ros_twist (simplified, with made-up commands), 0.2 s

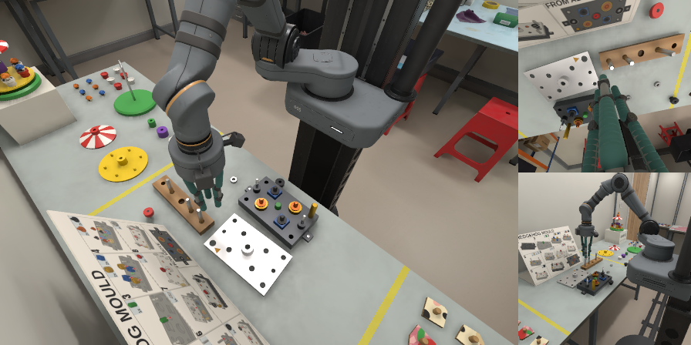R 511 -13 122, -1 1 -100, 49 -87 -1, 26. Base. Camera 694 293 657, -48 -41 -78, -67 74 3

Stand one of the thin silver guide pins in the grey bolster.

twist: {linear: {x: 0.089, y: -0.087, z: -0.035}, angular: {x: 0.00, y: 0.00, z: 0.00}}
gripper: {position: 0.026}
cmd_vel: {linear: {x: 0.000, y: 0.000}, angular: {z: 0.00}}
